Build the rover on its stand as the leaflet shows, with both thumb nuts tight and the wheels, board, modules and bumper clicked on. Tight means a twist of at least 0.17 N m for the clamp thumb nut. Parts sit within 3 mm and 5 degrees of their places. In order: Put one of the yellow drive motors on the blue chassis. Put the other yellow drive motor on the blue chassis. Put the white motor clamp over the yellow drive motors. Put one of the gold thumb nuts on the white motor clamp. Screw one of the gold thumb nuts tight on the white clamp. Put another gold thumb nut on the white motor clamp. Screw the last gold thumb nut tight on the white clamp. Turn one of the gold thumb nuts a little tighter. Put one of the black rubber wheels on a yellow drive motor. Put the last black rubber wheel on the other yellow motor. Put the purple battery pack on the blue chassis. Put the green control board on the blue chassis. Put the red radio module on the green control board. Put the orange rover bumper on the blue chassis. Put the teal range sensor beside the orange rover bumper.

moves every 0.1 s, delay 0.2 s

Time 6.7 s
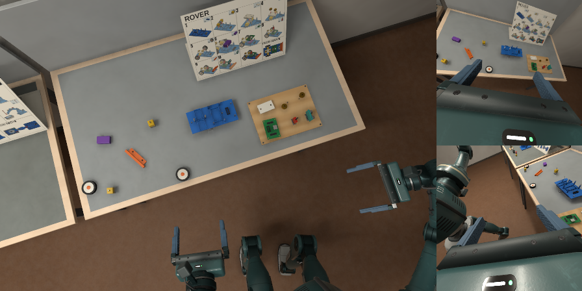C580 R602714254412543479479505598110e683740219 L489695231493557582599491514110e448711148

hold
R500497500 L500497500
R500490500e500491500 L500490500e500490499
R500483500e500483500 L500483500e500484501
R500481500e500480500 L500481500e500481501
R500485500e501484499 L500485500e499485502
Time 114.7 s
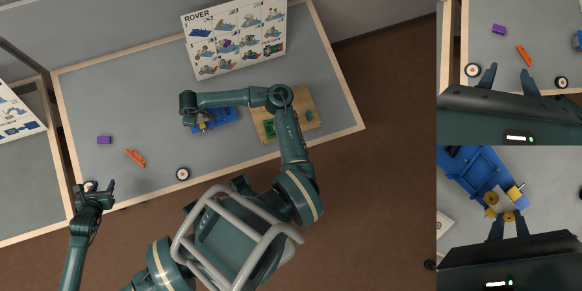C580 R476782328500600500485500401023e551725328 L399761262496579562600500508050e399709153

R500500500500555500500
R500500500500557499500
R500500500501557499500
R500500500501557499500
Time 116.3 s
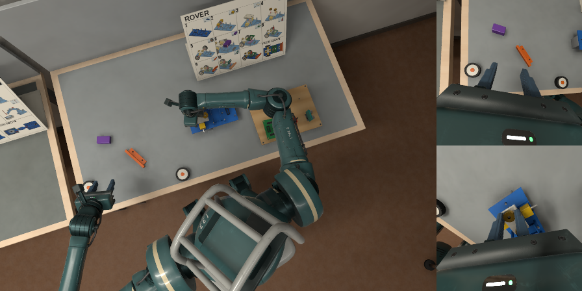C580 R476782328501600500526500596023e551732327 L399761262496579561600500508050e399709153

R499499501501557500500
R499499501501557500500
R499499501501557499500
R499499501501557499500
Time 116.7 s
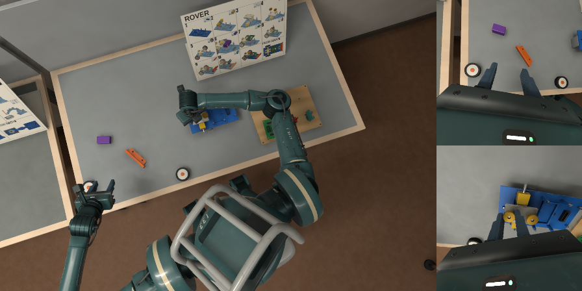C580 R476782327501600499584500555023e551734327 L399761262496579562600500508050e399709153

R500499501501557499500
R500499501501557499500
R500499501501557499500
R500499501501557499500
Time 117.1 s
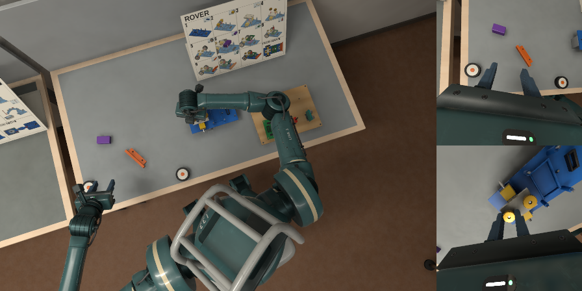C580 R476782328501600499597499475023e551736326 L399761262496579562600500508050e399709153

R500499501501557500500
R500499501501553500500
R500499501501534500500
hold
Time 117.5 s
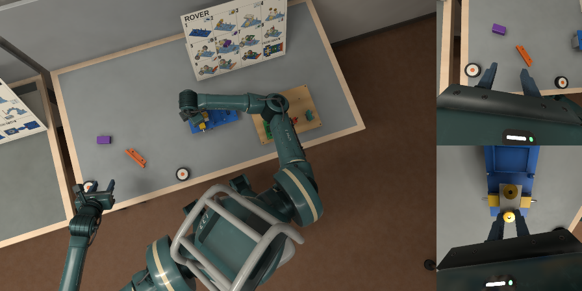C580 R476782328500600499546499411023e550739325 L399761262496579562600500508050e399709153

hold
hold
R500499500501500500510
R500499500501500500508
hold
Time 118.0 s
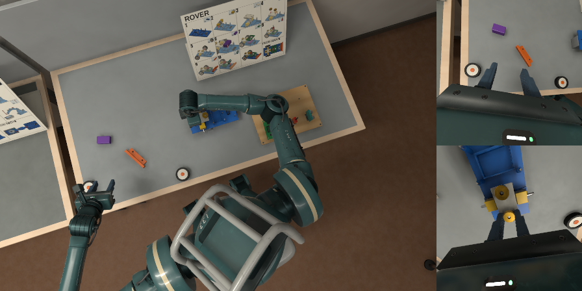C580 R476782328500600499527499404023e550740325 L399761262496579562600500508050e399709153

hold
R500501500500487500500
R500501500499465500500
R500500500499450500500
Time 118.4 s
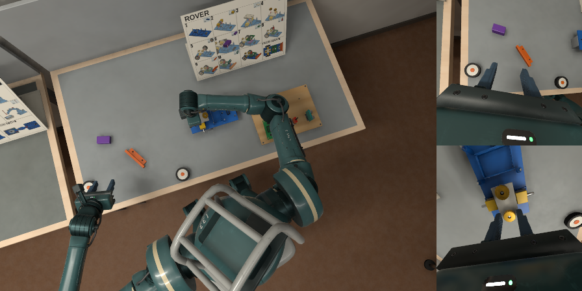C580 R476782328500600500527500404031e550740325 L399761262496579562600500508050e399709153

R500500500500445500500
R500500500500444500500
R500500500499445500500
R500500500499445500500
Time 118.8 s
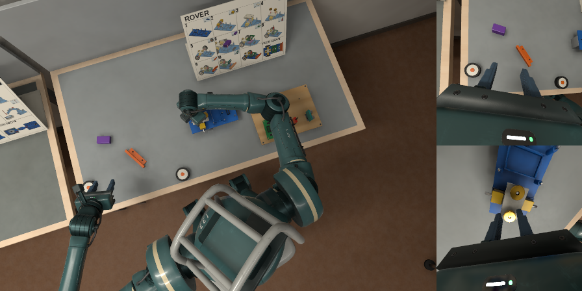C580 R476782328500600500579500439031e550738326 L399761262496579562600500508050e399709153

R500500500500444501500
R501500500500444501500
R501499500500444500500
R500500500499444500500
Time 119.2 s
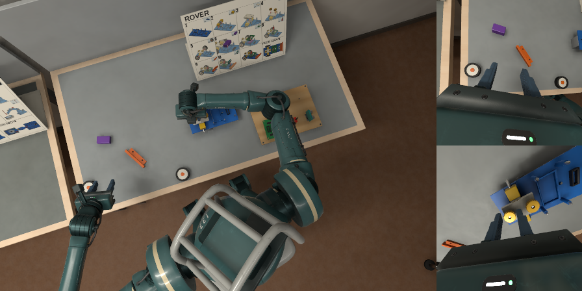C580 R476782328501600500599499516031e551735326 L399761262496579562600500508050e399709153

R499500500499444500500
R500500500500444500500
R500500500500445501500
R500500500499445501500
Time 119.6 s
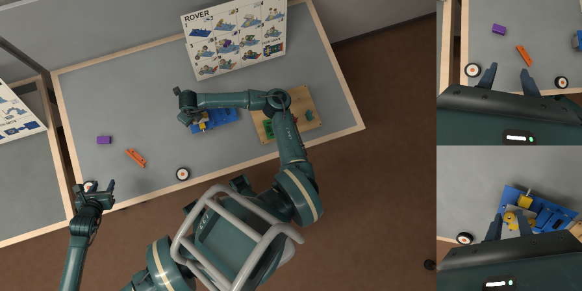C580 R476782328501600500556500583031e551732327 L399761262496579562600500508050e399709153

R500500500499444500500
R500500500500444500500
R500500500500445500500
R500500500499444500500
